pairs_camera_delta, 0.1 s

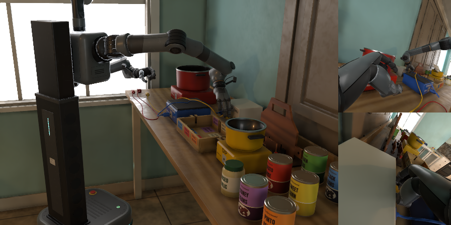R 286 6 1708, 9 97 23, 1 23 -97, 16, tips 9 34 121, 25 65 125, 6 67 125, -14 43 57. L -115 -203 2033, 33 62 -71, -87 50 3, 24, tips 17 -19 123, 26 -74 125, 6 -44 75, -13 -40 66. Base. Camera 574, 1 -95 -31

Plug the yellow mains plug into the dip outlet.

R: position x=+10 y=-1 z=+4 rotation rx=+0.8 ry=-5.0 rz=-2.5 grip=-15 thumb thumb_x=+15 thumb_y=+43 thumb_z=-25 index index_x=-2 index_y=-28 index_z=-12 middle middle_x=+0 middle_y=-26 middle_z=-13 ring ring_x=+0 ring_y=-1 ring_z=-1 | L: position x=+2 y=+1 z=+1 rotation rx=-0.1 ry=-0.1 rz=+0.2 grip=+1 thumb thumb_x=+0 thumb_y=+1 thumb_z=+0 index index_x=+0 index_y=+1 index_z=+0 middle middle_x=+0 middle_y=+0 middle_z=+0 ring ring_x=+0 ring_y=+0 ring_z=+0
